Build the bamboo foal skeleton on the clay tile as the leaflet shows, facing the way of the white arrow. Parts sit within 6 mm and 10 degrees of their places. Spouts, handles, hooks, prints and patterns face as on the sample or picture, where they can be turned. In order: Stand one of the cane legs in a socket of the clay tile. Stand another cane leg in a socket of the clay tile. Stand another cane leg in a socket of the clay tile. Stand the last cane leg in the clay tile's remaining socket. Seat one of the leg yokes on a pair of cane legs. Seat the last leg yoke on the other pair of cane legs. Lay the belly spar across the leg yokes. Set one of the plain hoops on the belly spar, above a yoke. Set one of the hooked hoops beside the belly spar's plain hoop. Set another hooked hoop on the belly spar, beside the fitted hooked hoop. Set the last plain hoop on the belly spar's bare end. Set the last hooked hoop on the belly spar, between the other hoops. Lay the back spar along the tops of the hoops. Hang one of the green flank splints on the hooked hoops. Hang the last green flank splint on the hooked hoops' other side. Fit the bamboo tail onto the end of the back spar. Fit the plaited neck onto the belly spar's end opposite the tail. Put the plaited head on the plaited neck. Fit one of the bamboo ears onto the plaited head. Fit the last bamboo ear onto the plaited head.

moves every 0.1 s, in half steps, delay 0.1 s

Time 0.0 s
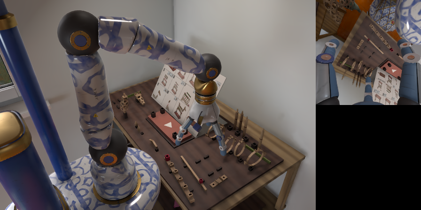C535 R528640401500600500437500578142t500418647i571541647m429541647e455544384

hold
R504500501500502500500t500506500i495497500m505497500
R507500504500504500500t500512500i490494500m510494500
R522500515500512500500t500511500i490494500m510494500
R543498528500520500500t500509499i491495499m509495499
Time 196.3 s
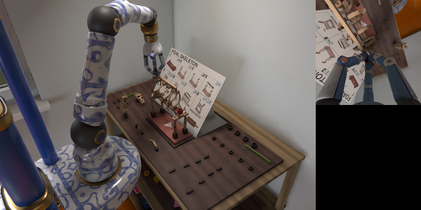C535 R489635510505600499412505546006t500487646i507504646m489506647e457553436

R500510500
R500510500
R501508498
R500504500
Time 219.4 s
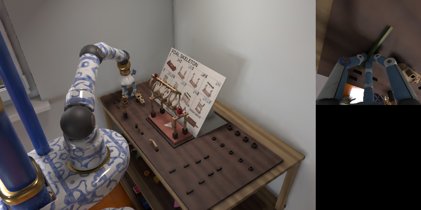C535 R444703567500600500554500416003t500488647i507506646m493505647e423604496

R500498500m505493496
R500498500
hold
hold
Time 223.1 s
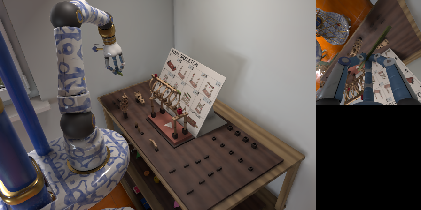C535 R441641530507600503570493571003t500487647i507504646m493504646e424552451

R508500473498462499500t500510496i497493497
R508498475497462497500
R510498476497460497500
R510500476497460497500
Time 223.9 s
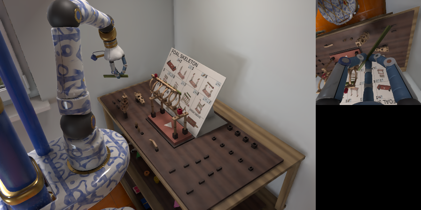C535 R445641520509600504520494598003t500488647i507505646m493504646e427548442

hold
hold
R505498491500484500500
R510498482499468497500
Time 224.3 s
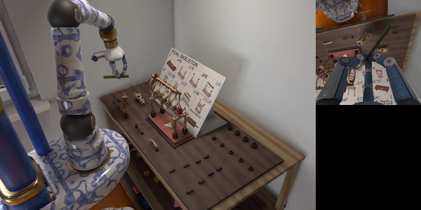C535 R445641519509600504516495599003t500488647i507505646m493504646e427548441

R514500477497462497500
R515500478497462497500
R517500480497462497500
R517500478497460497500
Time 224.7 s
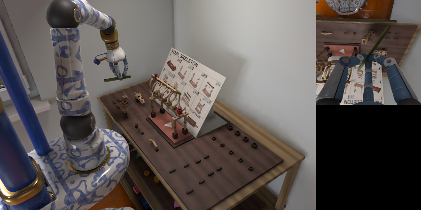C535 R448641515509599505491496600003t500488647i507505646m493504646e428547437

R517498480497462497500
R519498481497462497500
R519500481497462497500
R521500481495460496500
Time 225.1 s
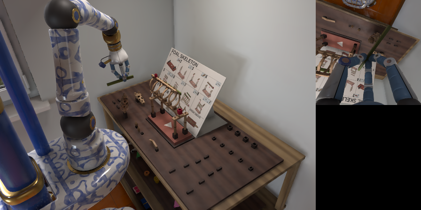C535 R452641511510599506463499593003t500488647i507505646m493504646e428546434

R521500481495460496500
R521500481495462496500
R522500482497462497500
R522498484497462495500
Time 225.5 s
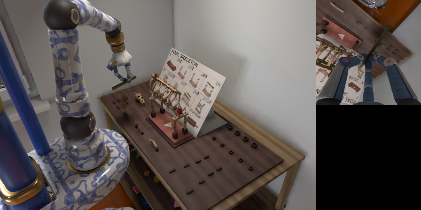C535 R456641507511599505438503579003t500488647i507505646m493504646e429545431

R524498484495462494500
R524500484495460496500
R526500485495460496500
R526500483497462497500
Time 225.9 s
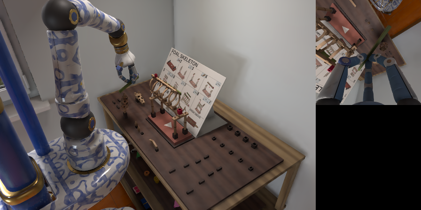C535 R461641504512599506419507558003t500488647i507505646m493504646e429545429

R528498486497462497500
R530498486495462496500
R530500486495462496500
R528500486495462494500
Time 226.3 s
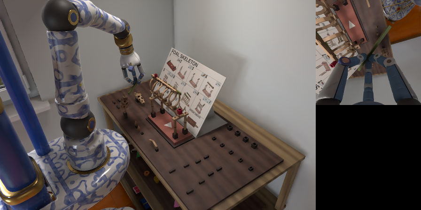C535 R467640501513599507406510532003t500488647i507505646m493504646e429545427

R530500486495462494500
R531500487495460496500
R533500489495462496500
R533498489495462494500
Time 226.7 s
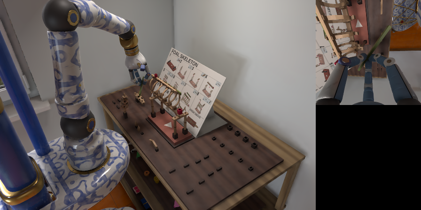C535 R473641498514599507401513504003t500488647i507505646m493504646e430545427

R533498489495462494500
R533500489495460496500
R530500491493460496500
R525500493493462496500
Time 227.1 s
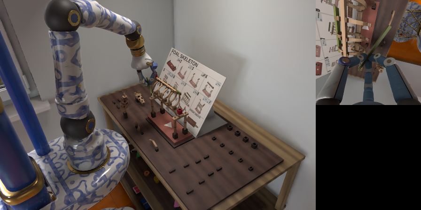C535 R480641495515599507404516476003t500488647i507505646m493504646e431545427

R518510495495462494500
R514522496495464494500
R507522498497474497500
R503518499498484499500
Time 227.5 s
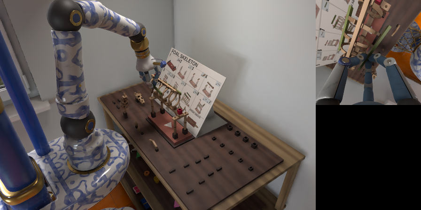C535 R484643494516598508415518450003t500488647i507505646m493504646e433545428

R500510500
R500504500
hold
hold
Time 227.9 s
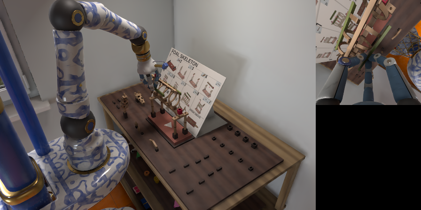C535 R485645494516598508419517444003t500488647i507505646m493504646e433545429

hold
R500500500501500498500
R500504500
R498506499501500496500
R498508499501500496500
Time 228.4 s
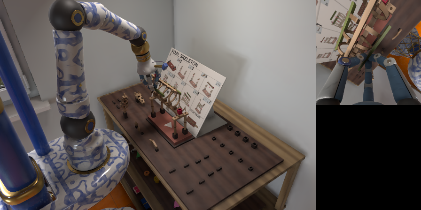C535 R485646494517598508419518444003t500488647i507505646m493504646e433545429

R498510499504500495500
R498512499504502495500
R498510499502502494500
R498510499501502496500
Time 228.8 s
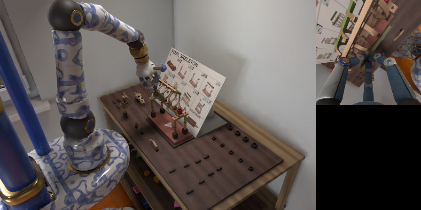C535 R484648494520597510420522445003t500488647i507505646m493504646e433545429

R499512502
R500512500501500498500
R500510500
R500508500
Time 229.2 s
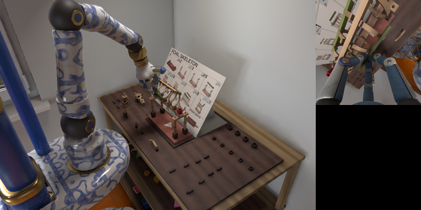C535 R484651494522597510420524445003t500488647i507505646m493504646e433545430

R500508500
hold
R500502500
hold
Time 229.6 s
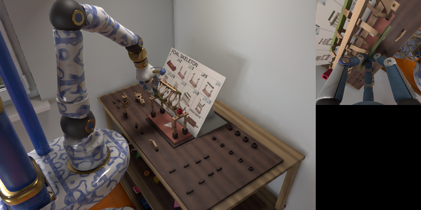C535 R484652494522597511420524445003t500488647i507505646m493504646e433545430

hold
hold
Rt500505498i498496499m502497499
R500498500t500501500i499500500m501500500
Rt500499500i501500500m499500500
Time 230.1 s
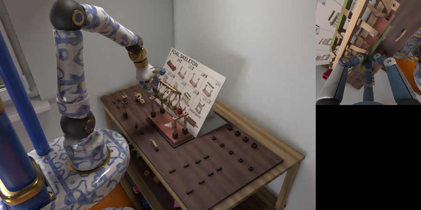C535 R484652494522597510420524445004t500487648i507505646m493505647e433546430

R501498498t500498500i502501500m498500500
Rt500498499m497501499
Rt500498499i503501499
Rt500496499i506502500m494503500
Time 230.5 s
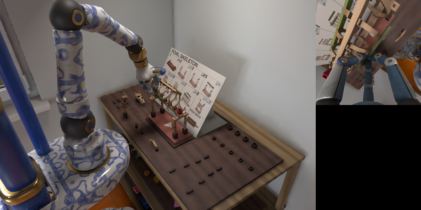C535 R484652494522597511420524445008t500485648i508506646m491506646e433545430

Rt500498499
hold
Rt500501500
R500498500
R498494499
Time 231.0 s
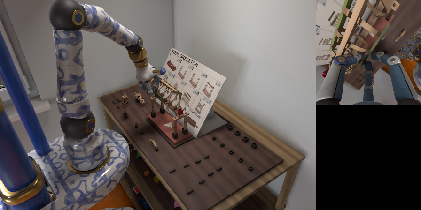C535 R484652494522597511420524445017t500482647i514508646m486508647e433545430

R496484499i501500500
R491464495
R487448494501504503500
R490446493503514503500
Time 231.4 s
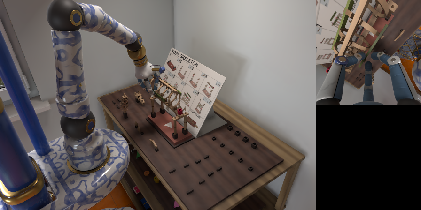C535 R483648494522597511420524445017t500483647i514508646m486508647e432545427

R494456494505526506500
R498474493505534506500
R500490492505536506500t500497500i503502500m497502500
R502498488506538506500
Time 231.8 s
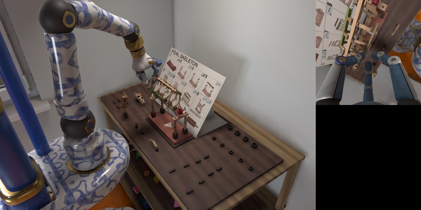C535 R482639492521597510411523460018t500483647i515508646m486508647e429544422

R502500486506538508500
R503500484504538508500
R504500482505538506500
R504500482505538506500
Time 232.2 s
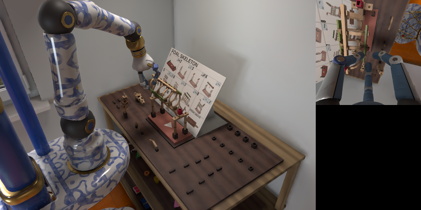C535 R482639490519598509403520484024t500480647i517510646m483510647e429544421

R502500482505538506500
R503500484505538506500
R501500484505538506500
R502500482505538506500
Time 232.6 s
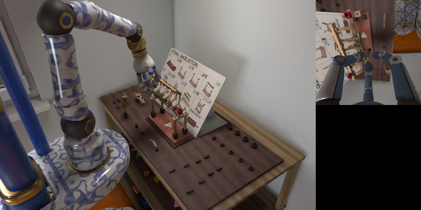C535 R483639486517598507402516516024t500480647i518510646m483510647e429544420

R504500482503540505500
R504498482503540505500
R503498484503538505500
R502500482503538505500
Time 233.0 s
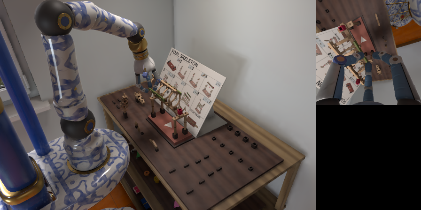C535 R483639482515599505410511543024t500480647i518510646m483510647e428544419

R504500482503538505500
R504500482503540505500
R504500482503538505500
R501500484503538503500
